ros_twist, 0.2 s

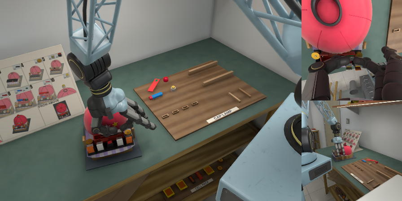R 551 198 84, -6 -12 -99, -49 -86 13, 7, tips 0 -16 158, 30 95 176, 0 14 160, -30 108 170. Camera 77 481 656, 56 -52 -64, -71 -70 -6

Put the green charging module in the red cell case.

twist: {linear: {x: 0.000, y: 0.000, z: 0.000}, angular: {x: 0.00, y: 0.00, z: 0.00}}
gripper: {position: 0.000}
thumb: {thumb_x: 0.000, thumb_y: 0.000, thumb_z: 0.000}
index: {index_x: 0.000, index_y: 0.000, index_z: 0.000}
middle: {middle_x: 0.000, middle_y: 0.000, middle_z: 0.000}
ring: {ring_x: 0.000, ring_y: 0.000, ring_z: 0.000}
